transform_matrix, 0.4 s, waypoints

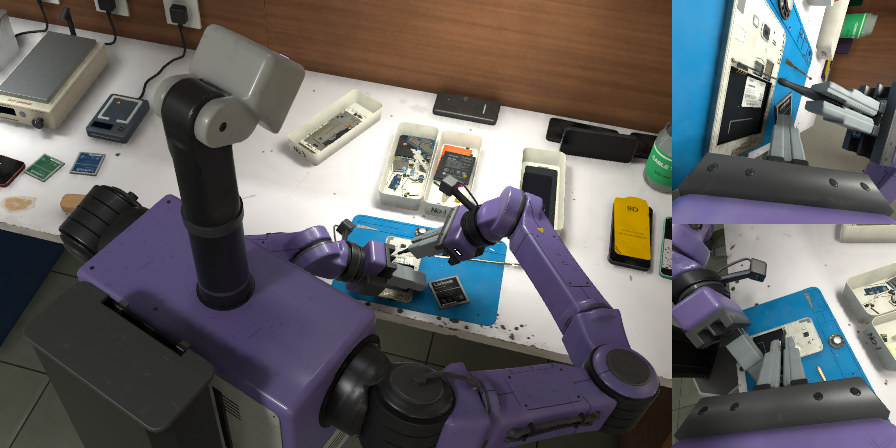R 481 -33 72, -16 69 -71, 98 22 0, 7. L 442 -57 33, 57 -67 -47, 23 -42 88, 0. Base. Camera -346 -445 1165, 54 39 -75, 58 -81 0
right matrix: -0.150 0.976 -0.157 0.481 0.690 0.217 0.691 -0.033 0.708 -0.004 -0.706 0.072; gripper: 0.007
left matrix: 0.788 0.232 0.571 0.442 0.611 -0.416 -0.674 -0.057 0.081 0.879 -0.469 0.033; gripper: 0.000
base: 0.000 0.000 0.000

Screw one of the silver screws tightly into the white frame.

right matrix: -0.150 0.976 -0.157 0.481 0.690 0.217 0.691 -0.032 0.708 -0.004 -0.706 0.070; gripper: 0.000
left matrix: 0.788 0.232 0.571 0.442 0.611 -0.416 -0.674 -0.056 0.081 0.879 -0.469 0.034
base: 0.000 0.000 -0.001
